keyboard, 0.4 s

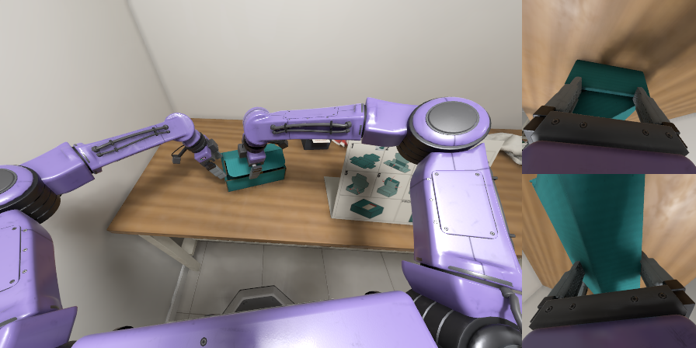R -40 460 426, -17 95 27, 27 31 -91, 94. L -159 501 452, 37 92 12, -28 -1 96, 94. Base. Camera 585, 0 78 63, 100 0 0

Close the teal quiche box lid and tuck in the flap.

R> a8 r29 w11 i11 j5 x8 L> r10 w2 k1 l1
